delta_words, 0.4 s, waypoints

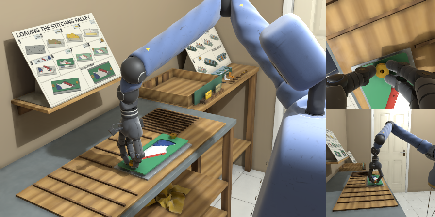R -136 761 1316, 0 100 -1, -54 1 84, 17, tips 0 -20 176, 15 20 177, -15 19 177. Base. Camera 826, -1 39 92, 100 3 0

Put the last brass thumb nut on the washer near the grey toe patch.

R down 2 tipaway 0 close 15t500510496i500492497m500491497 B500500500
